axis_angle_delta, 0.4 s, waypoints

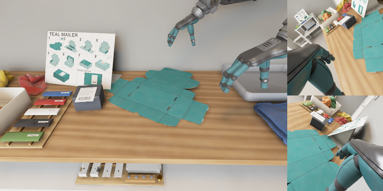R 537 -255 231, 0 0 -100, 100 0 0, 96, tips 15 -12 123, 21 106 124, 4 106 125, -13 107 122. L 431 161 231, 0 0 -100, -100 0 0, 96, tips 15 12 123, 21 -106 124, 4 -106 125, -13 -107 122. Base. Camera 708 577 471, 3 -83 -55, -100 -2 -1

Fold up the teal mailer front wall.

right position: 0.0 0.0 -0.9
left position: 0.0 0.0 -0.9
